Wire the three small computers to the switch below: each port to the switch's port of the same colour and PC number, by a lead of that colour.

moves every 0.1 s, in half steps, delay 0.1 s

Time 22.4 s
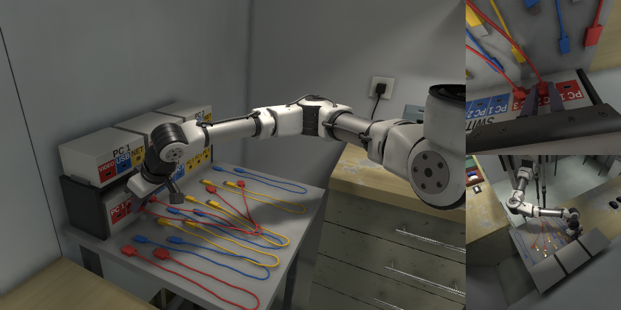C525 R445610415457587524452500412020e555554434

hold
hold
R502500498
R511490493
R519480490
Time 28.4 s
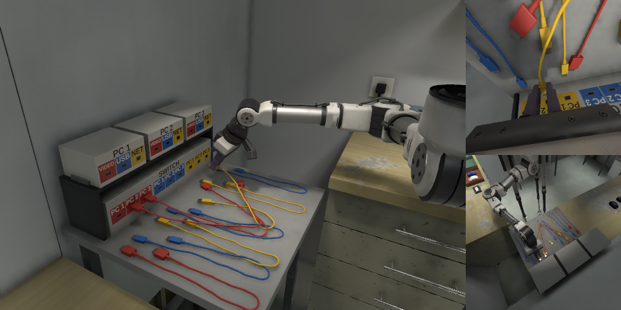C525 R490612475457587524452500412013e602556436

hold
R491496505500500498500
R483492510
R477492512498500498500
R479494510
R483496508
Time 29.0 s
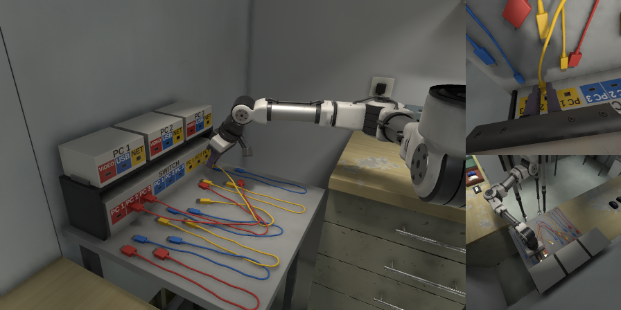C525 R487610477458588523452500412013e599556437

R485498508
R487500509
R487502509
R487502507502500502500
R487502507e492494501
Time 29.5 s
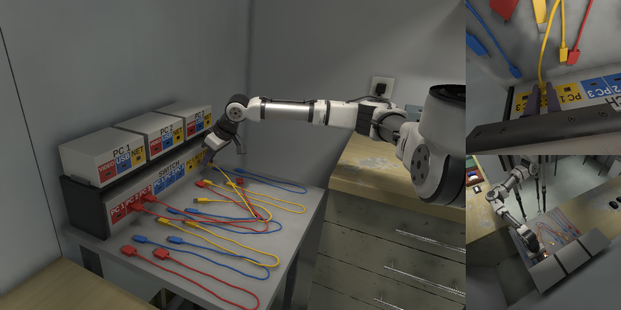C525 R483610479458587523452500412013e594556437

R487504509
R487504509502500502500
R483504510
R479506512
R483506510502500502500
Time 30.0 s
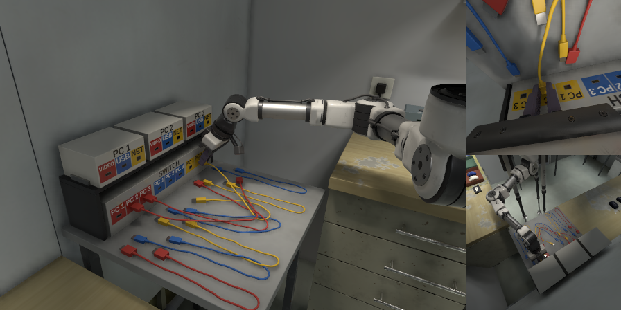C525 R481610480457587524452500412013e592555438

R483506510
hold
R485506510
R489504507502500502500
R496502504502500500500
R500502500500500500500
R502500498
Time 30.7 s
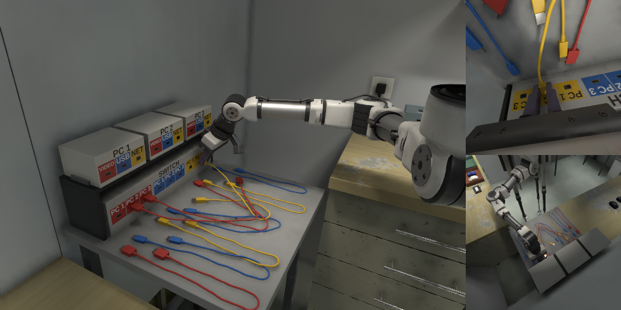C525 R481610480457587524452501412013e592555438

hold
R502500498
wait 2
R498500500
R496500504500500498512
R494500503
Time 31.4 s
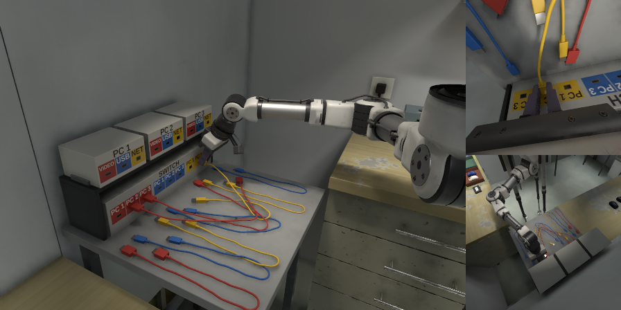C525 R481610480457587524452500412013e592555438

R496500504500500500500
hold
hold
R500500500
R502498498
R509492495
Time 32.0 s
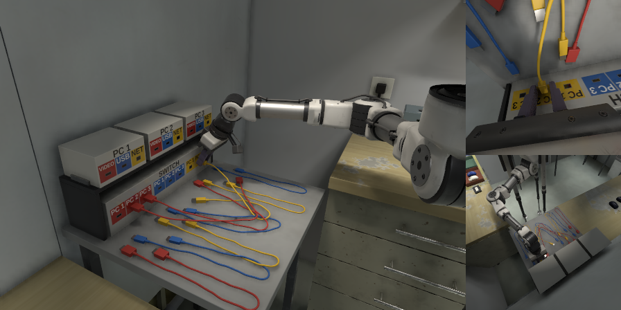C525 R480610481458587524452500412025e591555438

R519480490
R538462484
R552452482500500500503e555472494
R571458498e572476488
R579474513500500502500e572490484
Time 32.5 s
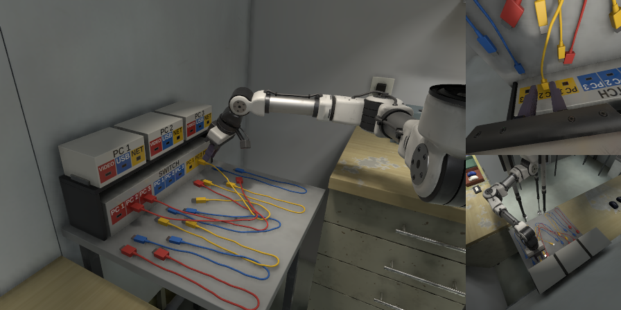C525 R486605478457587524452501412025e599552437

R576490524e564500483
R560498523500498502500e548502485
R534510518
R513516513
hold
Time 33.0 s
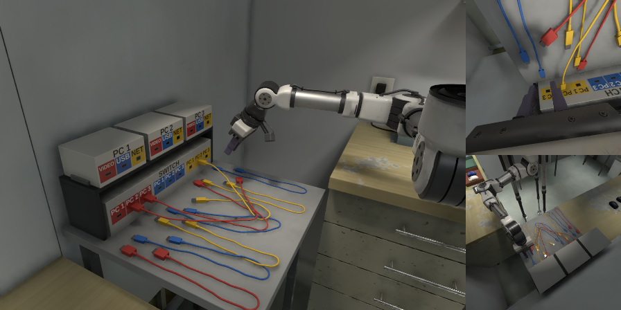C525 R503600482456587524452500412028e613551434

hold
R498500500
hold
hold
hold
R494510503
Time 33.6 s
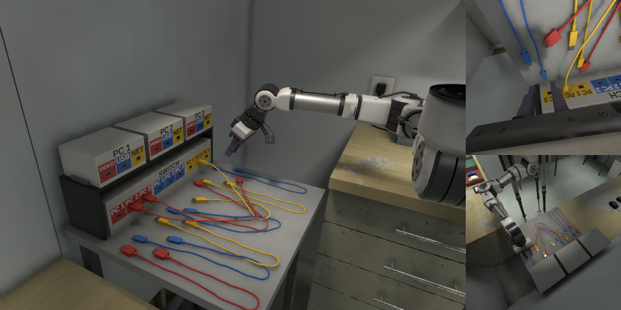C525 R503602483456587524453500412028e612552434

R485524506500502500500
R472546513
R466560516
R466562518e459528508
R472554515502502500500e465522506
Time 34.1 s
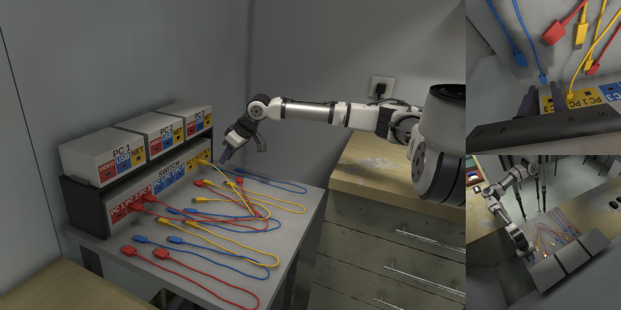C525 R498612486457587524452500412028e607557435

R481540512e475516503
R487528507
R493514505
hold
hold
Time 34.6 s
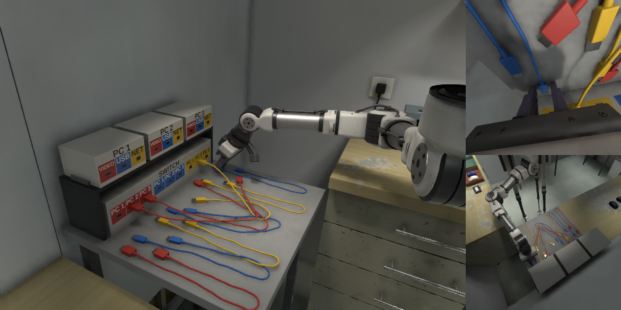C525 R494620488457587525451501413028e601561436

R500500500500500500472
hold
hold
hold
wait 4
R502486498
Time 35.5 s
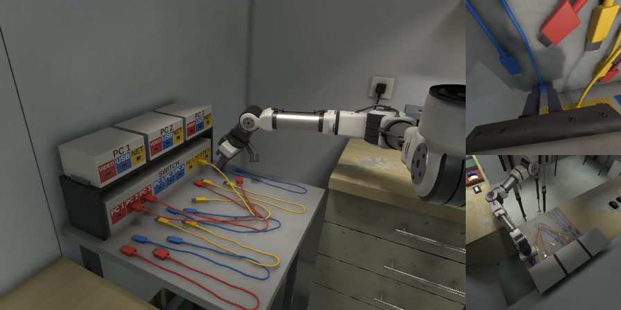C525 R494620488457587525451501413015e601561436

R507468495
R515438492
R520420486e528458499
R511420473e522452500
R497436455
